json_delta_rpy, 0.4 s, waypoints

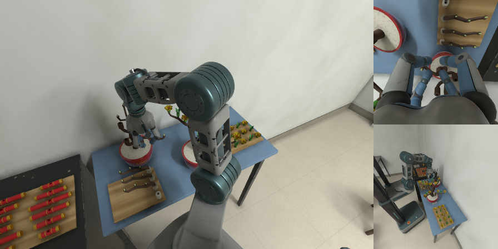R 471 -129 221, 4 -6 -100, 88 47 0, 31, tips 0 -25 157, 26 0 157, 0 25 157, -25 0 158. Base. Head -45 44. Camera -2 105 788, 51 -51 -69, -71 -71 0

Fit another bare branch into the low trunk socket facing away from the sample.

{"arm": {"position": {"x": -23.1, "y": 34.1, "z": -16.9}, "rotation": {"roll": 2.8, "pitch": 0.7, "yaw": -32.1}, "thumb": {"thumb_x": 0.0, "thumb_y": 0.1, "thumb_z": 0.0}, "index": {"index_x": -0.7, "index_y": 0.0, "index_z": -0.1}, "middle": {"middle_x": 0.0, "middle_y": -0.5, "middle_z": 0.8}, "ring": {"ring_x": 0.1, "ring_y": 0.0, "ring_z": 0.0}}}
